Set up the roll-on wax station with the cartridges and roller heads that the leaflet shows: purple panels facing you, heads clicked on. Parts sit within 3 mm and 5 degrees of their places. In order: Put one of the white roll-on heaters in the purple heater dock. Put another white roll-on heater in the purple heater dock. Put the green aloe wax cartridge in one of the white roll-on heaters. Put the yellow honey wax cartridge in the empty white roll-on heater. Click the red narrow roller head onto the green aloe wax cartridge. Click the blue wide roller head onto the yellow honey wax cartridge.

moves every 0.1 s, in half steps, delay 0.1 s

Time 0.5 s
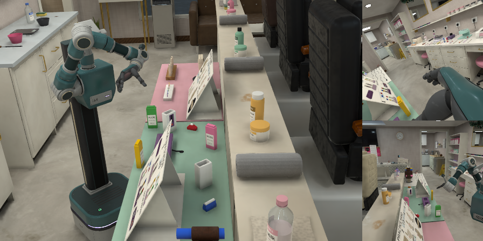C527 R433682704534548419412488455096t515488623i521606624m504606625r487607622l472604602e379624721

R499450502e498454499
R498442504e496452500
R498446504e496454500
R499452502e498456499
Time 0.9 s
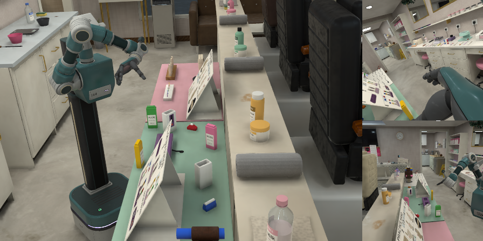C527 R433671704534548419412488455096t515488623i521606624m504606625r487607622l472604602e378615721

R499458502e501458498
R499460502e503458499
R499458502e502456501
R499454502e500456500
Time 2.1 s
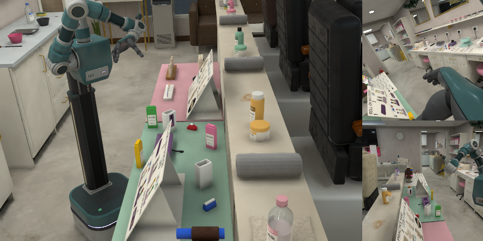C527 R433645704534548420412488455096t515488623i521606624m504606625r487607622l472604602e378590721

R498456504e503456499
R499454502e503454499
R501454503e502454501
R499454502e502456501
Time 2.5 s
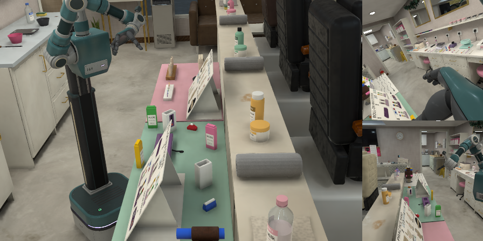C527 R433636704534548419412488455096t515488623i521606624m504606625r487607622l472604602e378581721

R498460504e503458499
R498468504e507460499
R499480502e507474499
hold
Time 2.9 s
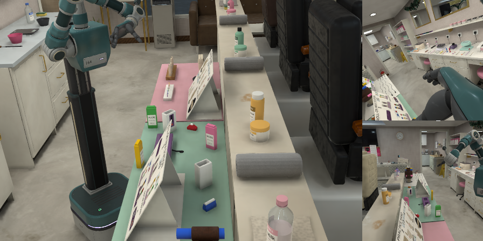C527 R433628704534548420412488455096t515488623i521606624m504606625r487607622l472604602e379572721

hold
hold
hold
R498498504
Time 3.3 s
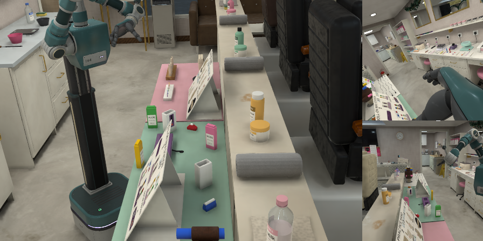C527 R433628704534548419412488455096t515488623i521606624m504606625r487607622l472604602e379571721

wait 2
R499506502505500498500
R501518503513500498500
R502532505522498496500e498504478
R503544508532498494500e495506470
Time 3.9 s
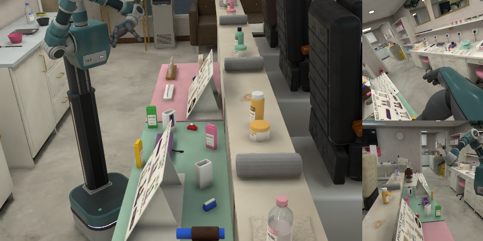C527 R433629704535551421412490454096t515488623i521606624m504606625r487607622l472604602e379571719

R502556514541500490500e493510458
R501566523551502488500e490516445
R501572532562504485500e488520437
R503574547570506482500e483526428
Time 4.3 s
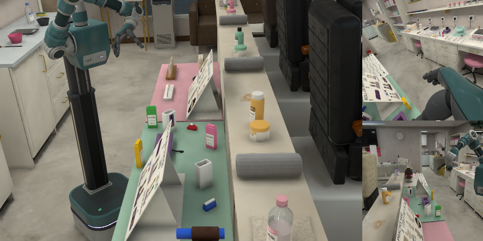C527 R435643708540571442412512455096t515488623i521606624m504606625r487607622l472604602e377574709

R503570560576510479500e482532423
R506562575584516478500e480540417
R508546588591524477500e476546413
R514526595596530476500e470556410
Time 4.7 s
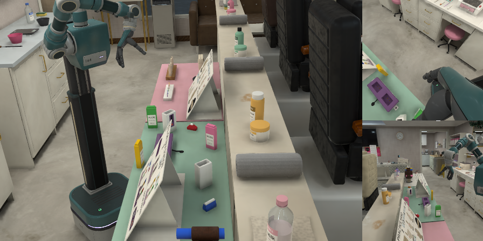C527 R436657722548586481413545479096t515488623i521606624m504606625r488607622l472604602e373581693

R520500596601538476500e464564409
R528474589602546477500e459572411
R537446576605552480500e454576415
R542424558606556483500e451576425
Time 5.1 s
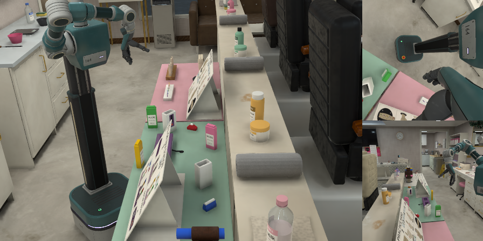C527 R441656742564574522425553539096t515488623i521606624m504606625r488607622l472604602e366594676

R550404533606562487500e449572433
R558394501603568493500e449572442
R561394464600572498500e447570450
R561404426596574502500e444574455
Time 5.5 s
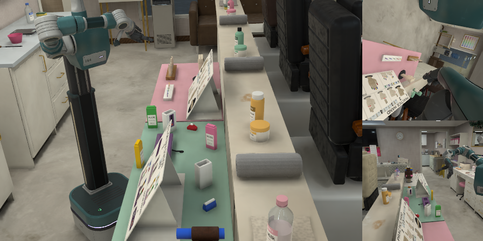C527 R452636746582547533459509591096t515488623i521606624m504606625r488607622l472604602e355607665

R556420392593576508500e442572461
R550444366590578513500e442574465
R537472348586578518500e441570471
R521500338579576521500
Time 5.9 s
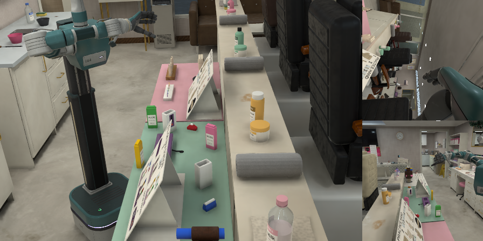C527 R462622726591537515504454589096t515488623i521606624m504606625r488607622l472604602e347617660

R506528336572572526500
R489552343567568531500e442554490
R475568358562564532500e446548495
R462580374557558534500e447544497
